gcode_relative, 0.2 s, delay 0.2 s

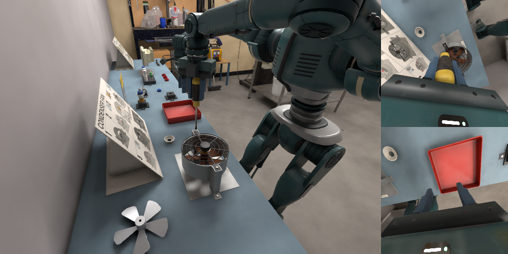R 411 -343 182, -1 -1 -100, -2 -100 1, 58. L 443 -56 263, 2 1 -100, -71 70 0, 30. Base. Camera 637 464 508, -26 -79 -56, -95 32 0

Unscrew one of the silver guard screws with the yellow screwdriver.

T2 G91 G1 X-0.4 Y-1.1 Z0.6 A-0.1 B0.4 C-22.7 S0.0
